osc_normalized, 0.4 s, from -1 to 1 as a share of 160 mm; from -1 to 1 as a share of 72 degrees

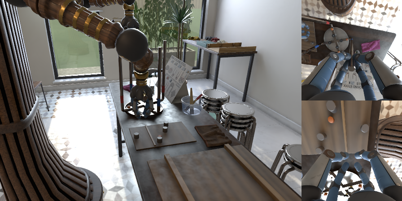R 556 -88 100, 0 1 -100, -67 74 0, 32, tips 0 -26 179, 26 0 179, 0 26 179, -26 0 179. L 571 314 423, 0 0 -100, -82 57 0, 14, tips 0 16 179, 17 1 179, 0 -17 180, -17 0 179. Base. Camera 301 -1199 685, 24 88 -40, 96 -26 1

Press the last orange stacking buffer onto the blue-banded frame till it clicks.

[0.266, -0.499, -0.043, 0.003, -0.001, -0.163, 0.67, 0.000, 0.000, 0.000, 0.000, 0.000, 0.000, 0.000, 0.000, 0.000, 0.000, 0.000, 0.000, 0.000, 0.000, 0.000, 0.000, 0.000, 0.000, 1.00, 0.000, 0.000, 0.000, 0.000, 0.000, 0.000, 0.000, 0.000, 0.000, 0.000, 0.000, 0.000, 0.000, 0.000, 0.000]
